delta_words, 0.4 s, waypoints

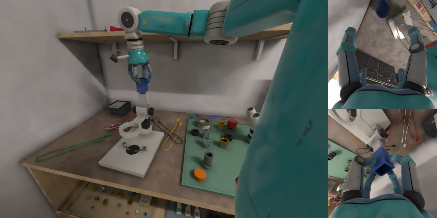R -99 101 533, 4 98 21, 25 -22 94, 28, tips 0 -20 123, 23 0 122, 0 21 123, -25 0 123. L -420 -143 -153, 3 100 -3, 36 2 93, 126, tips 0 73 123, 73 0 123, 0 -73 123, -73 0 123. Base. Head -53 24. Camera 402, 0 41 91, 100 0 0

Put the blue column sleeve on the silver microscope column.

R left 1 down 8 tipnear 1 tipleft 1 close 15t500513494i479503489m500485494r521503491 L right 0 B500500500
